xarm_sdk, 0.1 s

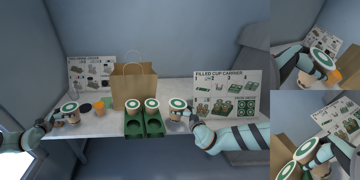R 628 -185 145, 69 68 -23, 70 -71 0, 72, tips 13 -6 105, 17 80 107, 3 78 106. L 598 397 122, 68 -70 -23, -72 -69 0, 72, tips 12 5 105, 17 -81 106, 3 -79 106. Base. Head 4 22. Camera 208 8 546, 82 6 -57, 7 -100 -1
right.set_servo_cartesian([628.3, -185.3, 145.2, -179.3, -76.8, 43.8])
right.set_gripper_position(761)
right.move_thumb(12.8, -5.7, 104.6)
right.move_index(17.2, 80.3, 106.6)
right.move_middle(2.5, 78.0, 105.5)
left.set_servo_cartesian([598.4, 397.0, 122.5, -179.1, -77.0, -46.9])
left.set_gripper_position(763)
left.move_thumb(12.4, 4.8, 104.7)
left.move_index(17.4, -81.0, 106.1)
left.move_middle(3.0, -79.4, 105.6)
base.move(0.0, 0.0, 0.0)
head.move(4.0, 22.0)

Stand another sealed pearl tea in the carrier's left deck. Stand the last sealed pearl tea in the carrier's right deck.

right.set_servo_cartesian([623.9, -185.3, 149.8, -180.1, -77.1, 44.5])
right.set_gripper_position(603)
right.move_thumb(15.5, 32.3, 104.6)
right.move_index(17.2, 56.7, 107.6)
right.move_middle(3.9, 59.4, 103.4)
left.set_servo_cartesian([594.0, 397.3, 126.7, -178.4, -77.1, -47.6])
left.set_gripper_position(610)
left.move_thumb(15.9, -32.1, 104.7)
left.move_index(16.7, -55.6, 106.7)
left.move_middle(3.4, -65.3, 104.4)
base.move(0.3, 0.0, 0.0)
head.move(3.8, 22.0)
